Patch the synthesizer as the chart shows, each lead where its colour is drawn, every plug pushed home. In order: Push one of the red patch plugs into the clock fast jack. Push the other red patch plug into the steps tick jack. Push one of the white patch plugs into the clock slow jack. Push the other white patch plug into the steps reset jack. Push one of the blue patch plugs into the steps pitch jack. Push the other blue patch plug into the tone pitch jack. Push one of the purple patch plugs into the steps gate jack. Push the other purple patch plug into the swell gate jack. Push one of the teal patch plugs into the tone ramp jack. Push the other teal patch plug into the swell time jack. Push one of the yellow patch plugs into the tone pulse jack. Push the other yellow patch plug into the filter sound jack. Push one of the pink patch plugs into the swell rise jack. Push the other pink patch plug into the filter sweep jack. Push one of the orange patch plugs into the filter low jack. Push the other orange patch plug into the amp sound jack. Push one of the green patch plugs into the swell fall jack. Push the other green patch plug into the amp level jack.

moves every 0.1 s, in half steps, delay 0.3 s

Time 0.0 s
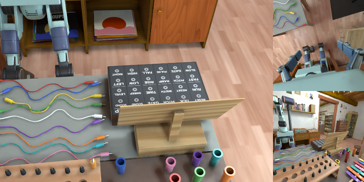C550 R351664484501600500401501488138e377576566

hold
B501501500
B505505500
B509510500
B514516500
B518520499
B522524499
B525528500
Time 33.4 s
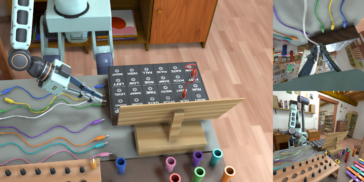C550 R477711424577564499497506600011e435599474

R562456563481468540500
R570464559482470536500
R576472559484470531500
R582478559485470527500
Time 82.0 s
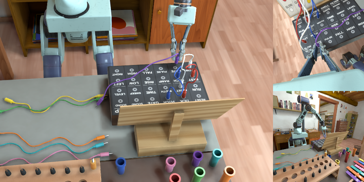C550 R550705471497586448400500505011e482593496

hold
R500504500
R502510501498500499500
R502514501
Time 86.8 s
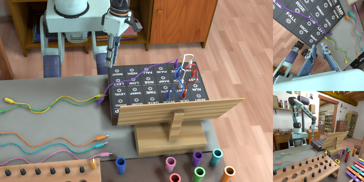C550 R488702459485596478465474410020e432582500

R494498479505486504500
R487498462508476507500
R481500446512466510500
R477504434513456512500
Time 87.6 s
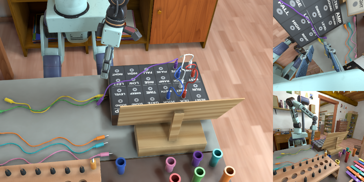C550 R483702446483597483497482402044e427589489

R491512470511460512500
R495510482508470509500
R497506491505482506500
R499502497501492503500
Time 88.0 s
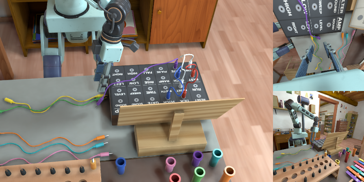C550 R479705434478597488534496406044e422600476

hold
hold
R500506500501498498477
R499514497501496498500
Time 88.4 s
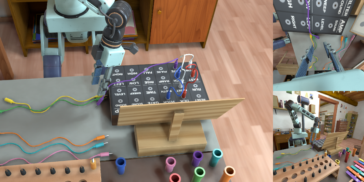C550 R479706432476596489546501411044e423603473

R497526497501492498500
R495536494501490496500
R494544494501488496500
R495546496501488496500e487526481
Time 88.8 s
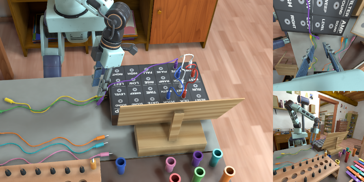C550 R479708432477597488548500412033e422603473

R500542500501492496500e491526481
R502538501501494498500e499522483
R506530502
R507522504
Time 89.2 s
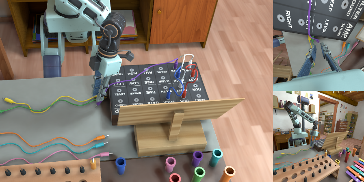C550 R478718431481597488555500416021e420607470

R505514504
R503508503
hold
hold
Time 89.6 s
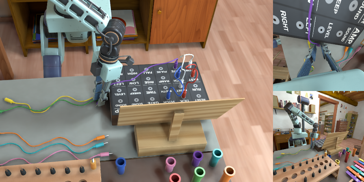C550 R479724432481597487557500418021e421611467

hold
R500500500500500500479
hold
hold
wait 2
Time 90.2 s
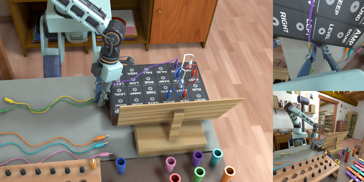C550 R479724432482597487556500417021e421611466

hold
hold
hold
R501496498
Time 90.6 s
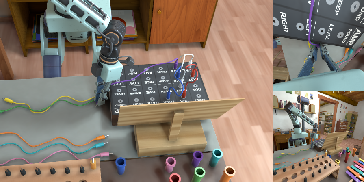C550 R479724432482597487556500417011e421611466

R501486498501502498500
R503470499502504494500
R506450500504508489500
R515434498506514481500e465486525
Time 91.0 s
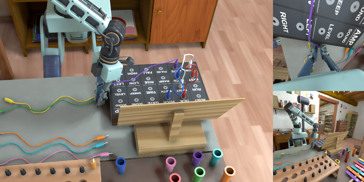C550 R479724432482597487556500417011e421611466

R528422496510522474500e461490524
R546424493511526470500e470496516
R563432492510528469500e481504507
R578448493508530467500
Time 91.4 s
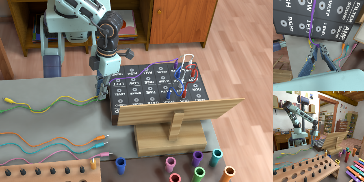C550 R481714432489599490551497414011e416608471

R590466492509530465500
R597486490509530463500
R599506491510530461500
R588520494509528463500e492538472
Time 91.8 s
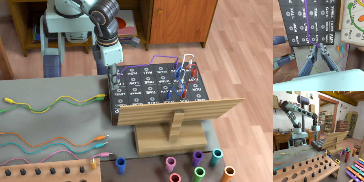C550 R494699430511599498531494405011e412608473

R573530493507526464500e487540475
R556532496505522470500
R536526499505514478500
R519516500502508486500
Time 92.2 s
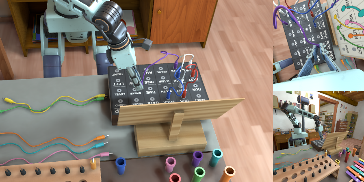C550 R515699429537593500507497400011e413614467

R506508500
hold
hold
hold
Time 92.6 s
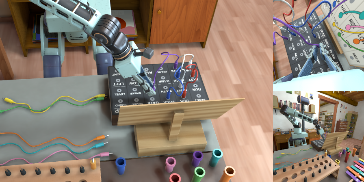C550 R524704428552585498495500400011e411619465

R500504500
R500508500499500497500
R498512499499500496500
R497514501
R498514499
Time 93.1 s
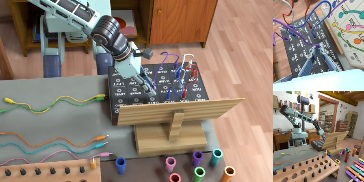C550 R524705428553585497495500400011e410619464

R500510500
R500508500
R500506500
hold
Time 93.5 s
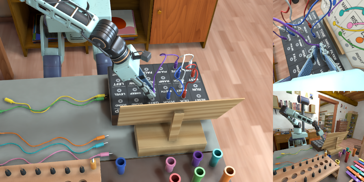C550 R523707428555584497495500400011e409621464

hold
R500508500
R499514502
R499522502
R500528500
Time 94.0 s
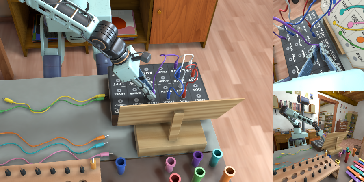C550 R523708428555584497495500400011e410621464

R500530500
R500532500
R500528500
hold
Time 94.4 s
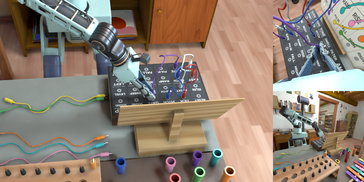C550 R523710428556583497495499400011e410622463

hold
R500514500
R500504500501500503510
R500502500501500503509
hold
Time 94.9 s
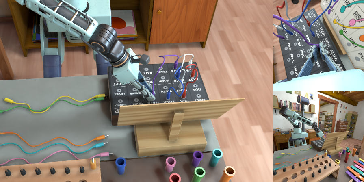C550 R523711428556583497495499400011e410623463

hold
hold
R496494501
R489486501502500501500
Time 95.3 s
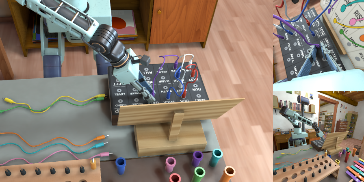C550 R523711428555584497495500400020e410622463

R479474500506506502500
R471466499513514504500e480490517
R463460499524522505500
R454460494531532508500
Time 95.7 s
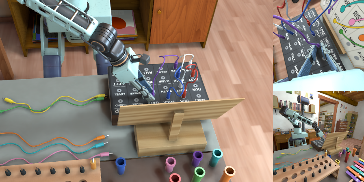C550 R522710428555584498495501400020e409622464

R449466488537540509500
R448472486541544511500
R443476480541546509500
R441480475541548509500
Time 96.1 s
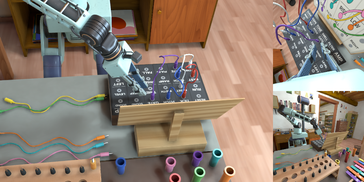C550 R514701427551586502478516404020e405618468

R438484470541548511500
R439490466541548511500e497506497
R438494464539548508500
R439500460538548506500
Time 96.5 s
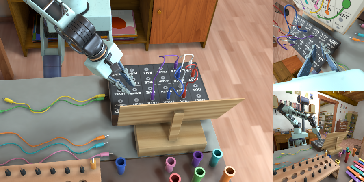C550 R502696423547587512445540426020e404615471

R444504457538550506500
R447508456540550506522
R450514457539548504500
R453518456539548504500
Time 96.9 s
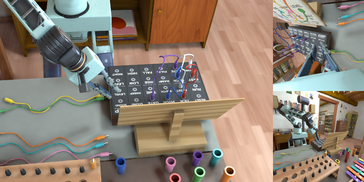C550 R489694415548585521422553466020e404617470

R459522456539548502500
R467524456539548502500e500550473
R473530458542548500500
R481534461540548500500
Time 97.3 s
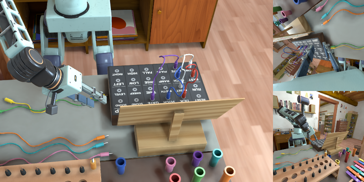C550 R477696405555579527417553513043e404623465

R491538462540546498500
R496542465543546497500
R506548468543546497500
R513548471541544496500
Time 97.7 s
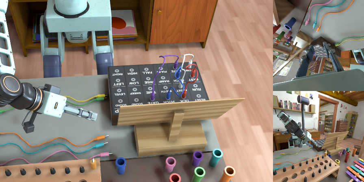C550 R471702396565570529430542558042e405635459

R518544474537538497500
R520542481535534496500
R517530486524524497500
R511520491515516498500
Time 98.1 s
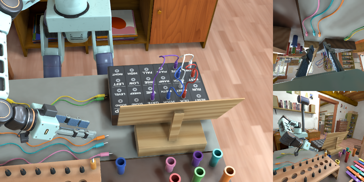C550 R472712389576559526456519588042e407648454

R508508496
R502502501
hold
hold
